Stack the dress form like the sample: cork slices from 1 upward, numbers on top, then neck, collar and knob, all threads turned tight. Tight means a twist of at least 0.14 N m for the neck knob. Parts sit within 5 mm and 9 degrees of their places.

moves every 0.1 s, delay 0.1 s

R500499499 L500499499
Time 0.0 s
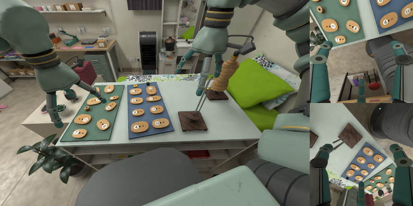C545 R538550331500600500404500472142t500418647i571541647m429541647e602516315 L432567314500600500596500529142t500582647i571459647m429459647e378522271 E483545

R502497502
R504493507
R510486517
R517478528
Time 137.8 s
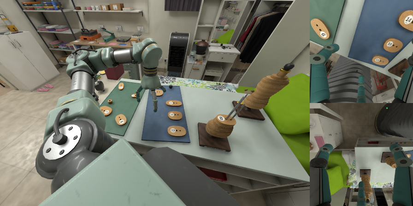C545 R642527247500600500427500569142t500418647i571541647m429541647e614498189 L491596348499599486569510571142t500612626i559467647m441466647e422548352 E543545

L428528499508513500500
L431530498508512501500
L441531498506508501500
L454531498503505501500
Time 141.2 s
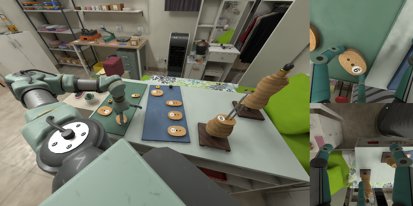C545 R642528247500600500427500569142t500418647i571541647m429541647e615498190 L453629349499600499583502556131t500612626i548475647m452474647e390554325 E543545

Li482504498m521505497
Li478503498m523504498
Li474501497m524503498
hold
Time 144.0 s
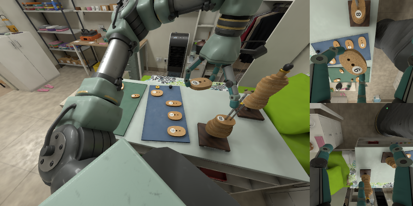C545 R642528247500600500427500569142t500418647i571541647m429541647e614499189 L545550322499600501522501402130t500612626i547474646m453475647e481512350 E543545

L566480476500535499500
L561494479500525499500
L551506483500516499500
L536511489
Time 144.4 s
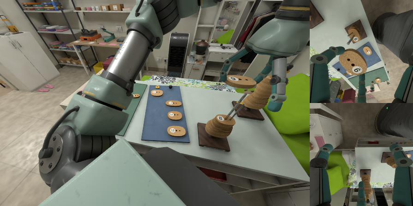C545 R641528247500600500427500569142t500418647i571541647m429541647e614499189 L568545314499600501482501402130t500612626i547474646m453475647e501503336 E543545

L521511494500503499500
L509506498
hold
hold
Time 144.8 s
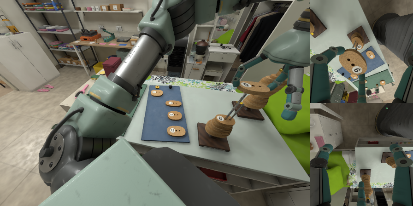C545 R641528247500600500427500569142t500418647i571541647m429541647e614499189 L576548311500600501478501403130t500612626i547474646m453475647e510506331 E543545

hold
hold
hold
hold
L496499500
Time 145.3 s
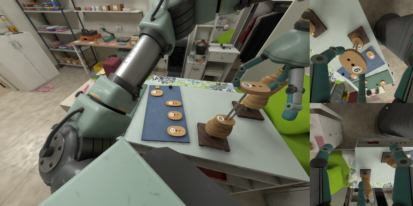C545 R641528247500600500427500569142t500418647i571541647m429541647e614499189 L576548311500600501478501403130t500612626i547474646m453475647e511506331 E543545

hold
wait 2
L498499500
hold
L498500500e503505501
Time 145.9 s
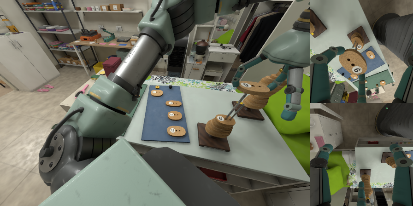C545 R641528247500600500427500569142t500418647i571541647m429541647e614499189 L576548311500600501478501403130t500612626i547474646m453475647e510506332 E543545

L499503500503500500500
L499506501505501499500
L500509501
L499510500
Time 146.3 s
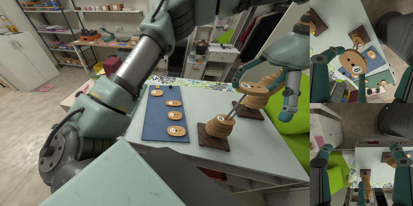C545 R641528247500600500427500569142t500418647i571541647m429541647e614499189 L576550312501600505477505403130t500612626i547474646m453475647e511506332 E543545

L498511500
L498510500
L498508500
L498506500
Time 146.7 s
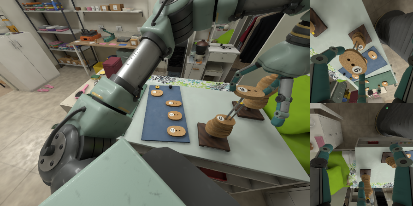C545 R641528247500600500427500569142t500418647i571541647m429541647e614499189 L576554312501600505477505403130t500612626i547474646m453475647e511509333 E543545

L498503500
hold
hold
L498506500
L498514500
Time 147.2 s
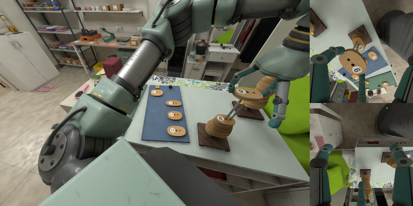C545 R641528247500600500427500569142t500418647i571541647m429541647e614499189 L576555312501600505477505403130t500612626i547474646m453475647e511510334 E543545

L498522500
L498523500
L498520500
L498516499
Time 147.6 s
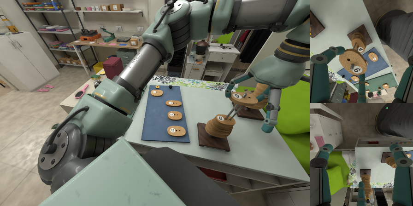C545 R641528247500600500427500569142t500418647i571541647m429541647e614499189 L576562312501600505477505403130t500612626i547474646m453475647e512514336 E543545

L499509499
hold
hold
hold
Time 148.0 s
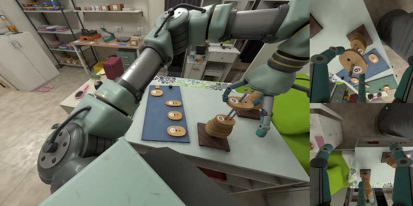C545 R641528247500600500427500569142t500418647i571541647m429541647e614499189 L576567312501600505477505403130t500612626i547474646m453475647e512517338 E543545

L498505500504500499500
L498513499508500498500
L497523498514500497500
L497529498518500496500e511510497
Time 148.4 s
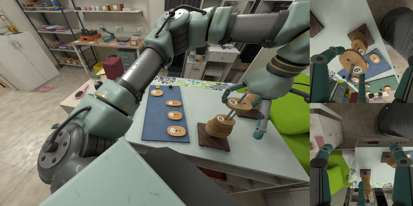C545 R641528247500600500427500569142t500418647i571541647m429541647e614499189 L576570312502599511477511403130t500612626i547474646m453475647e512517338 E543545

L498537498518500496500
L498543498516500496500
L498542499
L498535500
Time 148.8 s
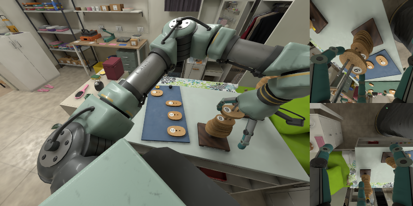C545 R641528247500600500427500569142t500418647i571541647m429541647e614499189 L576583312507595532478533408130t500612626i547474646m453475647e516522337 E543545

L498525500501500500500
L498517500
hold
L499503500
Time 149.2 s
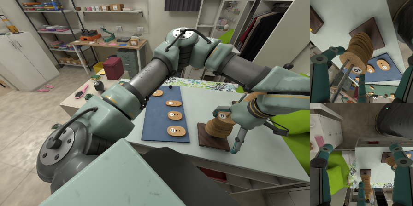C545 R641528247500600500427500569142t500418647i571541647m429541647e614499189 L576592312507594534478535409130t500612626i546474646m453475647e519527337 E543545

hold
hold
hold
Li513493500m487493500
Li517490498m483490498
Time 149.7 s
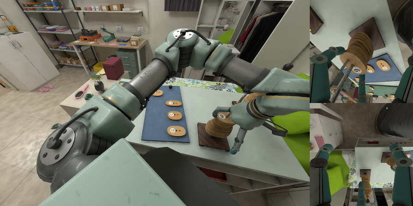C545 R641528247500600500427500569142t500418647i571541647m429541647e614499189 L576592312507594534478535409130t500612626i546474646m452475647e519528337 E543545

Li521488496m479488496
Li514492497m485491497
Li504498500m497497500
Li497501502m504501502
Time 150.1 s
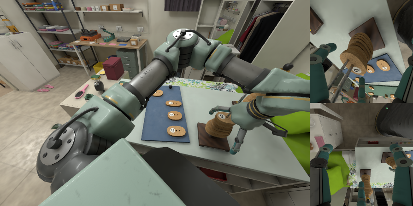C545 R641528247500600500427500569142t500418647i571541647m429541647e614499189 L576593312507594534478534409142t500612626i565463644m434464644e519528337 E543545

Lm506502502
Li496502502
Li498501501
hold
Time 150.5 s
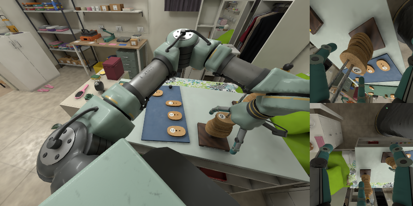C545 R641528247500600500427500569142t500418647i571541647m429541647e614499189 L576593312507594534478534409142t500612626i562464646m437464646e519528337 E543545

Lm501500500
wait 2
L497494497
L495489492
L490478485
L483469480
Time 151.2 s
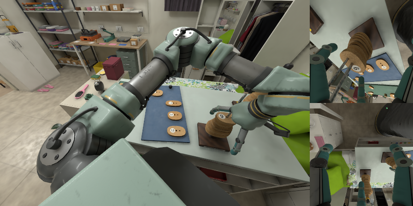C545 R641528247500600500427500569142t500418647i571541647m429541647e614499189 L575591310507594534478534409142t500612626i562464646m438464646e519527337 E543545

L467464481498499500500e486481503
L451466486495497501500
L438478499490492502500
L433491512487489503500
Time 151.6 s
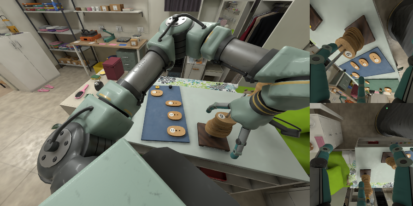C545 R641528247499600500427500569142t500418647i571541647m429541647e614499190 L563579304506595531480531407142t500612626i562464646m438464646e514520338 E543545

L434507526485486503500
L440517536486486503500
L451526545488486502500
L463532550490486502500e437541529
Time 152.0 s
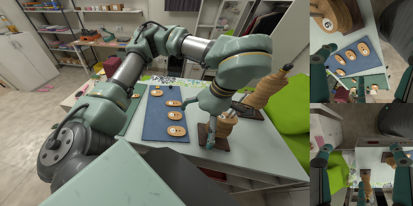C545 R641528247500600500427500569142t500418647i571541647m429541647e614499189 L541582313500599515495515401142t500612626i562464646m438464646e494526351 E543545

L476539554492486501500e446541521
L485544555494486500500
L493549552496487498500
L496552546497488498500
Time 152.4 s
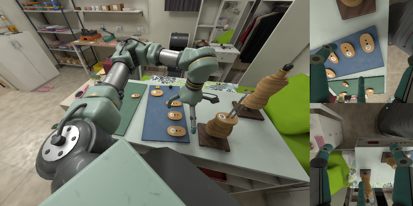C545 R642528247500600500427500569142t500418647i571541647m429541647e614499189 L534596332498600504512504401142t500612626i562464646m438464646e474540360 E543545

L498551535499492498500
L497546524500495499500
L498534513
L498523505
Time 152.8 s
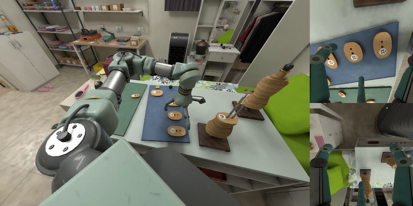C545 R642528247500600500427500569142t500418647i571541647m429541647e614499189 L533614344499600502521502402142t500612626i562464646m438464646e466551361 E543545

L499511501
hold
hold
hold
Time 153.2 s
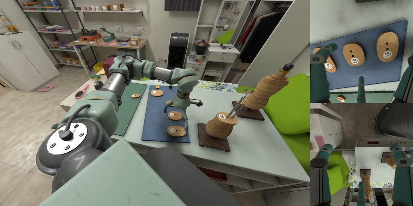C545 R642528247500600500427500569142t500418647i571541647m429541647e614499189 L533619345499600502522502402142t500612626i562464646m438464646e465555362 E543545

hold
hold
L500498499
L501498499
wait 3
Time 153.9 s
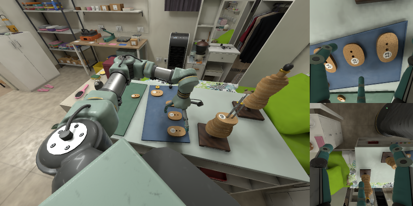C545 R642528247500600500427500569142t500418647i571541647m429541647e614499189 L533619345499600502522502402142t500612626i562464646m438464646e466555362 E543545

L499508499500500499500
L499517499
L498525499
L499525500499499500500
L499520500
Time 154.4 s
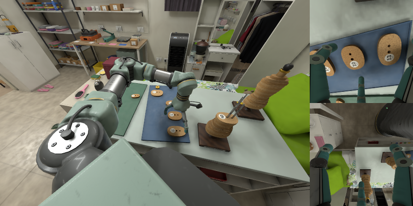C545 R642528247500600500427500569142t500418647i571541647m429541647e614499189 L533624345500600502522502402142t500612626i562464646m438464646e465558362 E543545

L499513500
L499506499
L499502499
hold
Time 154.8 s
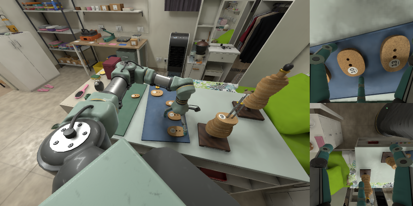C545 R642528247500600500427500569142t500418647i571541647m429541647e614499189 L533630345500600501522501403142t500612626i562464646m438464646e465562361 E543545

hold
hold
Li486508501m514508501
hold
Li487507500m513508500
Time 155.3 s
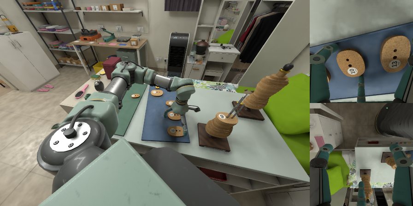C545 R642528247500600500427500569142t500418647i571541647m429541647e614499189 L533630345500600501522501403142t500612626i555468647m444468647e465562361 E543545

Li492504499m508505499
Li488506499m512506499
Li485506499m516506499
Li481506498m520505498
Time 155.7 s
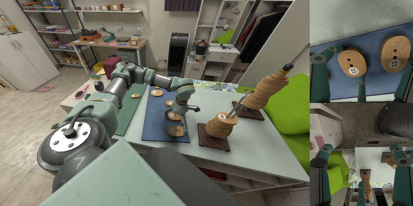C545 R642528247500600500427500569142t500418647i571541647m429541647e614499189 L533630345500600501522501403135t500612626i551473646m449474646e465562361 E543545

Li477505498m525504498
Li474502498m526501498
Li473500497m527499497
hold
hold
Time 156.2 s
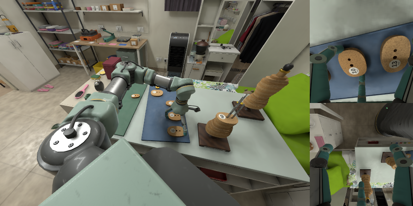C545 R642528247500600500427500569142t500418647i571541647m429541647e614499189 L533630345500600501522501403134t500612626i550474646m450473646e465562361 E543545

L499493500
L499485499
L500471498
L502458497
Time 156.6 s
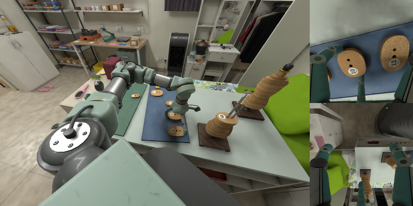C545 R642528247500600500427500569142t500418647i571541647m429541647e614499189 L533628345500600501523501403135t500612626i550472646m450471646e465561361 E543545

L505444494500501500500
L508435491500502500500
L512430487500503500500
L515429484500503500500
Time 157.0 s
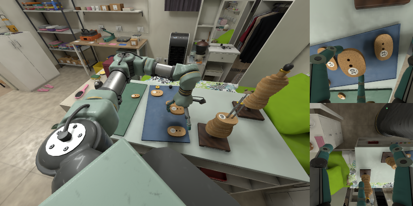C545 R642528247500600500427500569142t500418647i571541647m429541647e614499189 L535611343500600501522501402135t500612626i550472646m450471646e467550361 E543545

L519429482500504500500e527460492
L522431480500504500500
L524433479500504500500
L526434478500504500500
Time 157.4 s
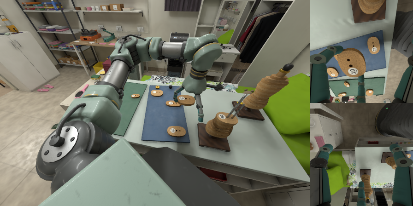C545 R642528247500600500427500569142t500418647i571541647m429541647e614499189 L541586338500600501517501401135t500612626i550472646m450471646e475535359 E543545

L528434477500504500500
L529435476500504500500
L531438474500504500500
L534442471500504500500
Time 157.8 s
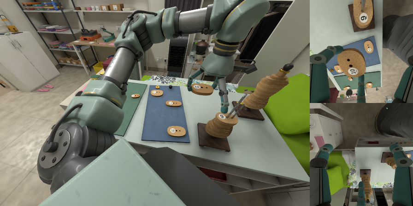C545 R641528247500600500427500569142t500418647i571541647m429541647e614499189 L551563330500600501512501401135t500612626i550472646m450471646e486519351 E543545

L540453467500504500500
L545467465500504500500
L545488467e548494467
L540504473
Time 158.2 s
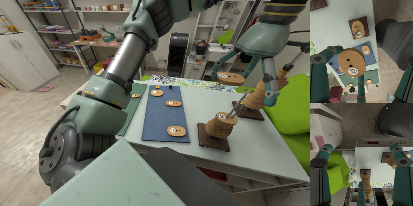C545 R641528247500600500427500569142t500418647i571541647m429541647e614499189 L565545319500600501507501400135t500612626i550472646m450471646e501505338 E543545

L529513481500501499500
L517511489
L507506494
hold
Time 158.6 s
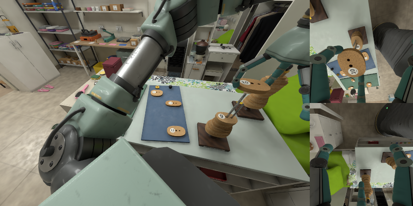C545 R641528247499600500427500569142t500418647i571541647m429541647e614499189 L577548311500600501506501400135t500612626i550472646m450471646e512507331 E543545

hold
hold
hold
hold
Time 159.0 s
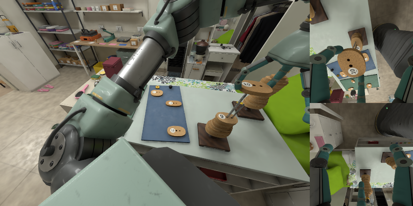C545 R641528247500600500427500569142t500418647i571541647m429541647e614499189 L578548310500600501505501400135t500612626i550472646m450471646e513508331 E543545

hold
L497499500
L496499501
hold
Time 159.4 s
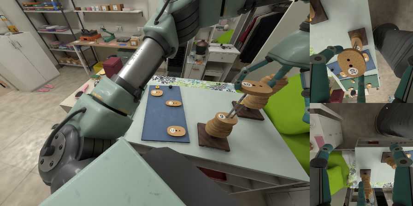C545 R641528247500600500427500569142t500418647i571541647m429541647e614499189 L578548310500600501505501400135t500612626i550472646m450471646e513508331 E543545

hold
hold
L499503500502498500500
L500508500503497500500
L500511499
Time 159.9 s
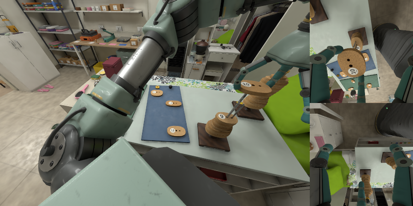C545 R641528247500600500427500569142t500418647i571541647m429541647e614499189 L578549310500600502506502400135t500612626i550472646m450471646e513508331 E543545

L499512499
L498510500
L498509500
L498507500500500500500
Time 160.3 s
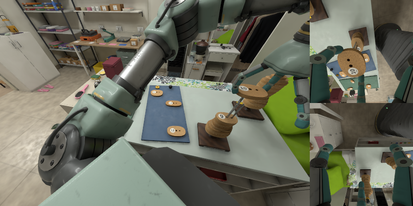C545 R641528247500600500427500569142t500418647i571541647m429541647e614499189 L578553310500600504508504400135t500612626i550472646m450471646e514510332 E543545

L498506500
L498504500
hold
hold
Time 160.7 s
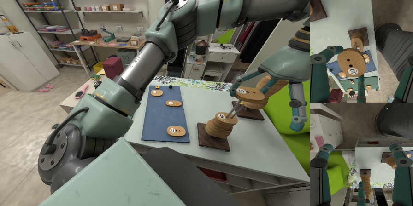C545 R641528247500600500427500569142t500418647i571541647m429541647e614499189 L578556310500600504508504400135t500612626i550472646m450471646e514512333 E543545

hold
L498506500
L498514500
L498521500
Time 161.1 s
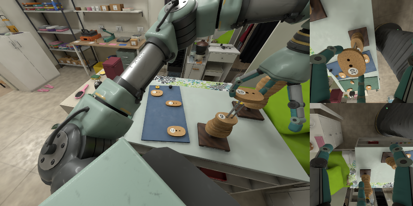C545 R641528247500600500427500569142t500418647i571541647m429541647e614499189 L578557310500600504508504400135t500612626i550472646m450471646e514512333 E543545

L498522500
L498520500
L498516500
L498509499
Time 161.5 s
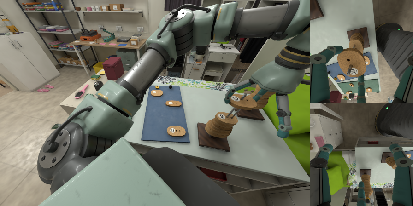C545 R641528247500600500427500569142t500418647i571541647m429541647e614499189 L578565310500600504508504400135t500612626i550472646m450471646e514517336 E543545

hold
hold
hold
L499505500503500500500
L499513499507500501500
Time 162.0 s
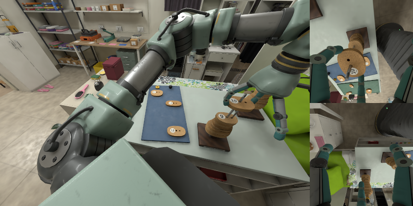C545 R641528247500600500427500569142t500418647i571541647m429541647e614499189 L578567310500600504508504400135t500612626i550472646m450471646e515519337 E543545

L499522498512500501500e512508494
L498529498515500501500
L498537498515500501500
L498542499513500501500
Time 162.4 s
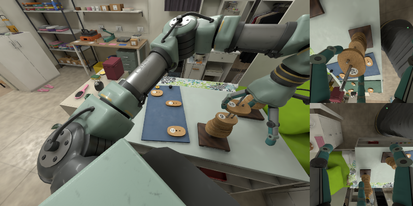C545 R641528247500600500427500569142t500418647i571541647m429541647e614499189 L578574310499599516508516402135t500612626i550472646m450471646e518521335 E543545

L498535499508500501500
L498523500504500500500
L498513500
L498511500
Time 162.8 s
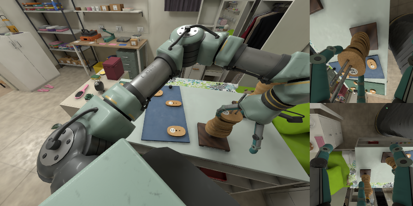C545 R641528247500600500427500569142t500418647i571541647m429541647e614499189 L578586310498596528508528404135t500612626i550472646m450470646e521526334 E543545

L499508500
hold
hold
hold
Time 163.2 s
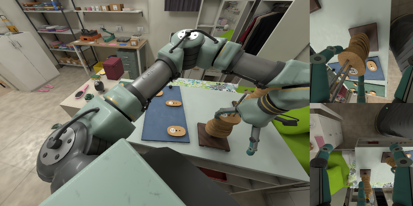C545 R641528247500600500427500569142t500418647i571541647m429541647e614499189 L578589310498596528508528404135t500612626i550472646m450470646e522528334 E543545

Li510494500m490494500
Li513493499m487493499
Li516491497m484491497
Li511494498m489495498
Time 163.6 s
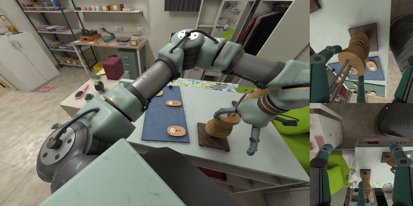C545 R641528247500600500427500569142t500418647i571541647m429541647e614499189 L578590310498596528508528404142t500612626i556468646m445466646e522528334 E543545

Li501499501m498500501
Li496502502m503503502
Lm505503502
Li496502501m504502501
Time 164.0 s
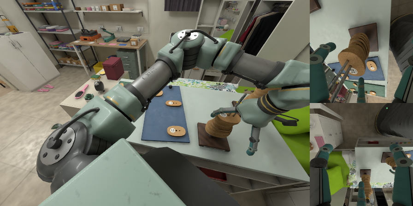C545 R641528247500600500427500569142t500418647i571541647m429541647e614499189 L578590310498596528508528404142t500612626i564464646m437463646e522528334 E543545

hold
hold
L499493496
L500486492
L502472487
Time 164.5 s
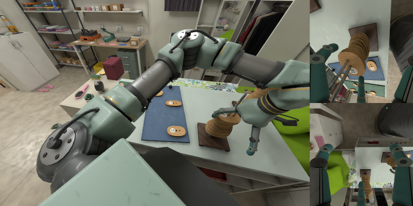C545 R641528247500600500427500569142t500418647i571541647m429541647e614499189 L578589310498596528508528404142t500612626i560466646m440465646e522528334 E543545

L503458487e505476484
L500443498
L492436514
L476442533
